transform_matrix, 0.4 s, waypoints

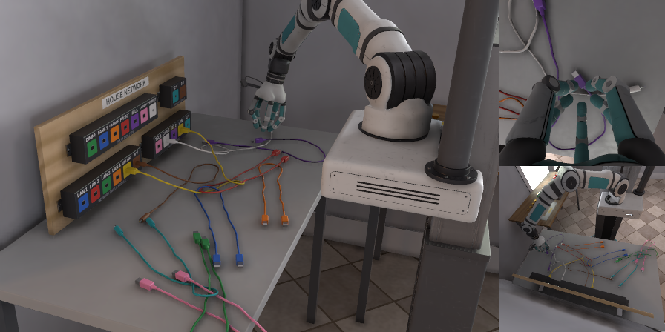R 507 -520 59, 17 13 -98, -77 -60 -22, 30, tips 0 -23 147, 22 -7 147, 13 19 146, -14 18 147, -22 -7 147. Base. Camera -9 1155 707, 29 -86 -41, -94 -33 3
matrix: 0.611 -0.773 0.170 0.507 -0.792 -0.596 0.134 -0.520 -0.002 -0.216 -0.976 0.059; gripper: 0.030; thumb: 0.000 -0.023 0.147; index: 0.022 -0.007 0.147; middle: 0.013 0.019 0.146; ring: -0.014 0.018 0.147; little: -0.022 -0.007 0.147
base: 0.000 0.000 0.000

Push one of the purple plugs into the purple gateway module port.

matrix: 0.617 -0.774 0.141 0.516 -0.787 -0.608 0.105 -0.512 0.004 -0.176 -0.984 0.019; middle: 0.014 0.018 0.146
